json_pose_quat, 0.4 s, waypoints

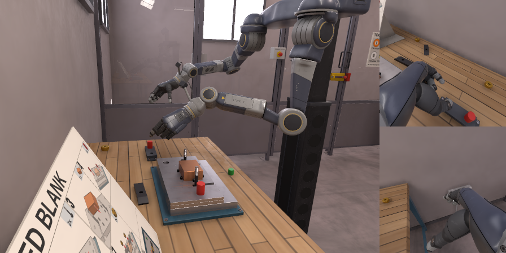R 520 -331 987, 35 51 -79, 82 -57 0, 96, tips 15 -12 123, 21 106 124, 4 106 125, -13 107 122, -28 104 102. L 585 62 932, 53 -48 -70, -67 -74 0, 24, tips 15 -20 124, 15 -74 125, 6 -44 74, -10 -41 66, -22 -39 59. Base. Camera 692 967 1212, -24 -93 -27, -97 24 3
{"right": {"position": [0.520, -0.331, 0.987], "rotation": [0.153, -0.839, -0.435, -0.289], "gripper": 0.096, "thumb": [0.015, -0.012, 0.123], "index": [0.021, 0.106, 0.124], "middle": [0.004, 0.106, 0.125], "ring": [-0.013, 0.107, 0.122], "little": [-0.028, 0.104, 0.102]}, "left": {"position": [0.585, 0.062, 0.932], "rotation": [0.140, 0.859, -0.332, 0.364], "gripper": 0.024, "thumb": [0.015, -0.020, 0.124], "index": [0.015, -0.074, 0.125], "middle": [0.006, -0.044, 0.074], "ring": [-0.010, -0.041, 0.066], "little": [-0.022, -0.039, 0.059]}, "base": [0.000, 0.000, 0.000]}

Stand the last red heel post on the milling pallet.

{"left": {"position": [0.583, -0.010, 0.886], "rotation": [0.151, 0.850, -0.351, 0.363], "thumb": [0.015, -0.019, 0.124], "index": [0.015, -0.073, 0.125], "little": [-0.021, -0.039, 0.059]}}
